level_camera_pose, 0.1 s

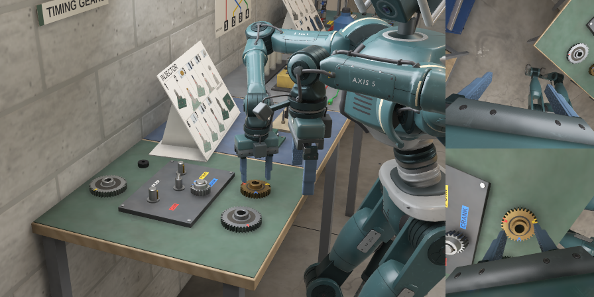R 91 741 1405, 1 100 0, 98 -1 21, 57. L 150 501 965, 0 100 0, -4 0 100, 110. Base. Camera 789, 0 42 91, 100 0 0
R523685601501600500598499521057 L537625491500600500496500600110 B500500500

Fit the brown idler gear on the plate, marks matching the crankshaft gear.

R522688601501600500598499522057
